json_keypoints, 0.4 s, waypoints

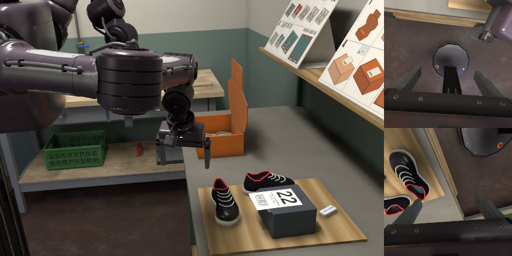R 439 -12 999, 5 28 -96, -96 28 3, 110. L 301 64 1118, 0 0 -100, 0 -100 0, 110. Base. Camera 383 -906 1449, 8 93 -37, 99 -11 -5
{"right": {"points": [433.2, -46.0, 1114.0, 501.4, -30.5, 996.8, 376.8, 6.4, 1001.3]}, "left": {"points": [301.4, 63.9, 1237.7, 301.1, -0.8, 1117.5, 301.1, 129.2, 1117.9]}, "base": [0.0, 0.0, 0.000]}

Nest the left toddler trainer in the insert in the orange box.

{"right": {"points": [446.8, -32.3, 1125.1, 538.8, -25.5, 1024.6, 412.8, -30.5, 993.0]}, "left": {"points": [301.1, 64.0, 1237.6, 300.9, -0.7, 1117.5, 301.0, 129.3, 1117.8]}}
